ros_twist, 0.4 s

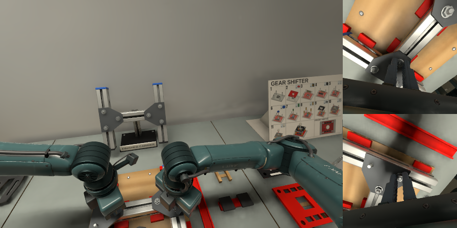R 293 -64 924, 0 0 -100, -80 -60 0, 12. L 323 106 923, -1 1 -100, -90 -44 0, 12. Base. Camera 115 -16 1382, 79 -15 -59, -18 -98 0

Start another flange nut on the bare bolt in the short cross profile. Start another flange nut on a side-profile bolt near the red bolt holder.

right_twist: {linear: {x: 0.000, y: 0.002, z: 0.000}, angular: {x: 0.00, y: 0.00, z: 0.01}}
right_gripper: {position: 0.027}
left_twist: {linear: {x: -0.002, y: 0.000, z: -0.001}, angular: {x: 0.00, y: -0.01, z: -0.01}}
left_gripper: {position: 0.027}
cmd_vel: {linear: {x: 0.000, y: 0.000}, angular: {z: 0.000}}
